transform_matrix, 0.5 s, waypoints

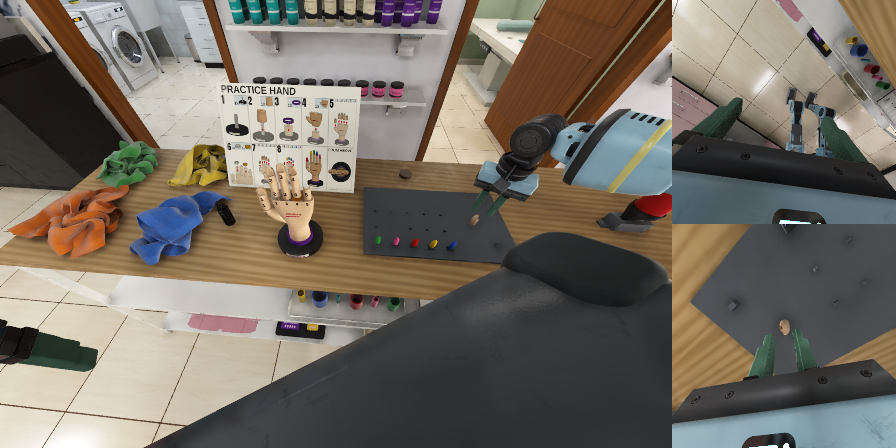R 392 -559 871, 0 0 -100, 82 57 0, 26. L 328 263 1032, 0 0 -100, 0 -100 0, 110. Base. Head -24 51. Camera 181 -31 1312, 57 -26 -78, -41 -91 0
right matrix: -0.573 0.820 -0.003 0.392 0.820 0.573 -0.002 -0.559 0.000 -0.004 -1.000 0.871; gripper: 0.026
left matrix: 1.000 0.001 -0.001 0.328 0.001 -1.000 0.000 0.263 -0.001 0.000 -1.000 1.032; gripper: 0.110
base: 0.000 0.000 0.000
head: -0.421 0.891

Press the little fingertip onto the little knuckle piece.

right matrix: -0.579 0.815 -0.002 0.392 0.815 0.579 -0.004 -0.559 -0.001 -0.004 -1.000 0.845
left matrix: 1.000 0.001 0.000 0.327 0.001 -1.000 0.000 0.263 0.000 0.000 -1.000 1.032
